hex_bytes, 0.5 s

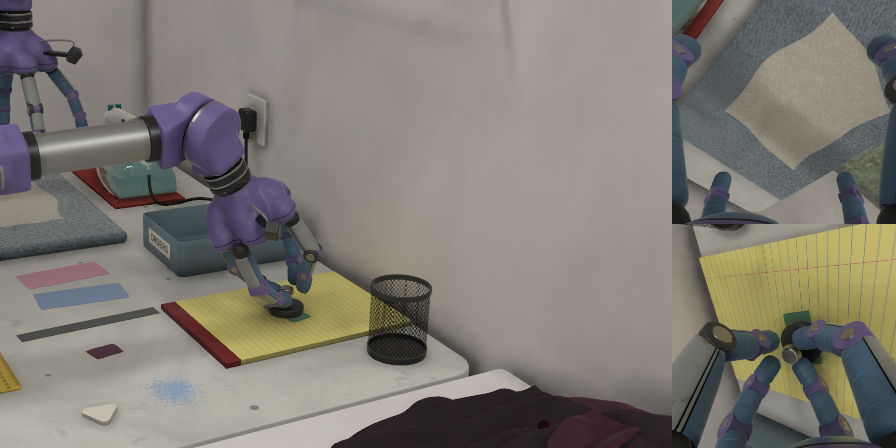R -40 570 1371, 44 87 20, -85 35 39, 27, tips 0 -20 178, 24 1 179, 1 26 179, -20 0 177. L -535 470 1780, 0 100 0, 53 0 -85, 195, tips 0 110 179, 110 0 179, 0 -110 179, -110 0 179. Camera 621, 2 33 94, 100 -5 0

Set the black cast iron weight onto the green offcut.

81480B4F2800800800C7B8007D58067F37FE8097FD7ED8077D7800804800800800800800800000800800800800800800800800800800800800
